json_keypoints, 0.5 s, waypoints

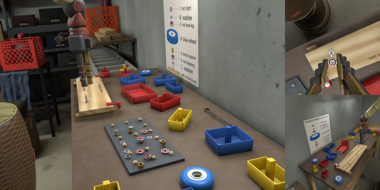R 436 67 131, 0 0 -100, 49 87 0, 20. Base. Camera 274 -959 387, 35 88 -31, 92 -39 -7
{"arm": {"points": [436.6, 67.3, 250.6, 426.6, 49.1, 130.7, 446.4, 84.5, 130.5]}, "base": [0.0, 0.0, 0.000]}

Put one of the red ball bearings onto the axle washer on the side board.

{"arm": {"points": [437.1, 65.5, 250.6, 428.5, 49.8, 130.7, 445.4, 80.1, 130.5]}}
